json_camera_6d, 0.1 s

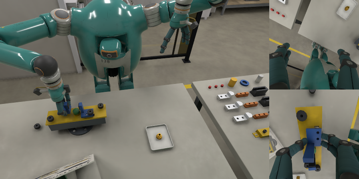R -299 82 735, -2 69 72, -19 -71 68, 34, tips 0 -26 144, 12 25 146, -12 25 146. L 181 -202 771, -2 72 70, -81 40 -43, 126, tips 0 75 145, 12 -74 147, -12 -74 147. Base. Camera 1548, 2 -71 -70
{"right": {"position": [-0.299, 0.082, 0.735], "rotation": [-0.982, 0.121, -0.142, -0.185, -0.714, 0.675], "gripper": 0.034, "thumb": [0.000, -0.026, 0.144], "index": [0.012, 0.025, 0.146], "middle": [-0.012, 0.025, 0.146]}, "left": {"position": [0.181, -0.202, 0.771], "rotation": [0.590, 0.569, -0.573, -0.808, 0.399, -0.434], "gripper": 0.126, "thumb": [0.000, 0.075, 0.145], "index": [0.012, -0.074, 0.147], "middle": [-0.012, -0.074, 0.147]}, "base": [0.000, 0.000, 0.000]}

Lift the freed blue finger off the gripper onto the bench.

{"right": {"position": [-0.299, 0.081, 0.734], "rotation": [-0.983, 0.120, -0.142, -0.185, -0.715, 0.674], "gripper": 0.019, "thumb": [0.000, -0.010, 0.139], "index": [0.012, 0.011, 0.142], "middle": [-0.012, 0.011, 0.142]}, "left": {"position": [0.181, -0.201, 0.771], "rotation": [0.590, 0.570, -0.572, -0.808, 0.400, -0.434], "gripper": 0.126, "thumb": [0.000, 0.075, 0.145], "index": [0.012, -0.074, 0.147], "middle": [-0.012, -0.074, 0.147]}, "base": [0.000, 0.000, 0.000]}
